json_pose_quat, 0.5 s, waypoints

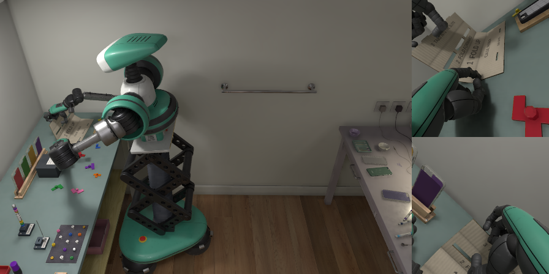R 553 -154 122, 25 -1 -97, 95 19 25, 28, tips 16 17 107, 16 76 107, 6 43 74, -10 40 66, -22 39 60. L 486 -60 -8, 9 -25 -96, -36 90 -26, 0, tips 33 -78 94, 29 -110 121, 5 -40 64, -10 -37 59, -22 -37 54. Base. Camera -362 1464 1322, 4 -79 -61, -100 -5 0
{"right": {"position": [0.553, -0.154, 0.122], "rotation": [0.103, 0.632, 0.764, 0.077], "gripper": 0.028, "thumb": [0.016, 0.017, 0.107], "index": [0.016, 0.076, 0.107], "middle": [0.006, 0.043, 0.074], "ring": [-0.010, 0.040, 0.066], "little": [-0.022, 0.039, 0.060]}, "left": {"position": [0.486, -0.060, -0.008], "rotation": [0.023, -0.186, 0.974, -0.131], "gripper": 0.000, "thumb": [0.033, -0.078, 0.094], "index": [0.029, -0.110, 0.121], "middle": [0.005, -0.040, 0.064], "ring": [-0.010, -0.037, 0.059], "little": [-0.022, -0.037, 0.054]}, "base": [0.000, 0.000, 0.000]}

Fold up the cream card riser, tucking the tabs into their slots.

{"right": {"position": [0.569, -0.153, 0.129], "rotation": [0.033, 0.637, 0.770, 0.022], "thumb": [0.016, 0.016, 0.107], "index": [0.016, 0.077, 0.107], "little": [-0.021, 0.040, 0.060]}, "left": {"position": [0.488, -0.056, -0.020], "rotation": [0.020, -0.188, 0.976, -0.109], "thumb": [0.033, -0.078, 0.095], "index": [0.025, -0.094, 0.125], "ring": [-0.010, -0.037, 0.058], "little": [-0.022, -0.037, 0.055]}}
